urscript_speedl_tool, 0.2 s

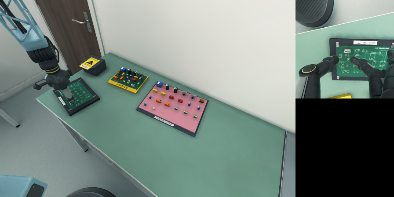R -413 598 531, 1 100 0, -65 0 76, 30, tips 0 -28 176, 30 113 166, 0 25 178, -30 113 166. Camera 674, 1 75 66, 100 -1 0

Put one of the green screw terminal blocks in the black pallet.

speedl(in_tool([-0.156, -0.164, -0.019, 0.00, 0.00, 0.43]), a=5)
rq_move(203)
set_thumb([0.000, 0.000, 0.000])
set_index([0.000, 0.023, -0.017])
set_middle([0.000, 0.000, 0.000])
set_ring([0.000, 0.023, -0.017])
